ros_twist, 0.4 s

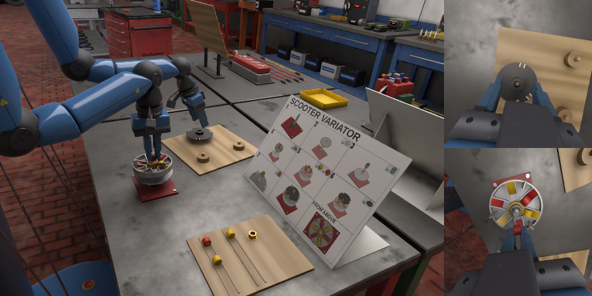R 372 -7 134, 0 -1 -100, 99 16 0, 14. L 563 308 84, 32 11 -94, 33 -94 0, 60. Base. Camera 355 -810 599, 23 84 -49, 97 -24 4

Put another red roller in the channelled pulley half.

right_twist: {linear: {x: -0.001, y: 0.003, z: -0.032}, angular: {x: 0.00, y: -0.01, z: 0.03}}
right_gripper: {position: 0.010}
left_twist: {linear: {x: 0.000, y: 0.000, z: 0.000}, angular: {x: 0.00, y: 0.00, z: 0.00}}
left_gripper: {position: 0.060}
cmd_vel: {linear: {x: 0.000, y: 0.000}, angular: {z: 0.000}}
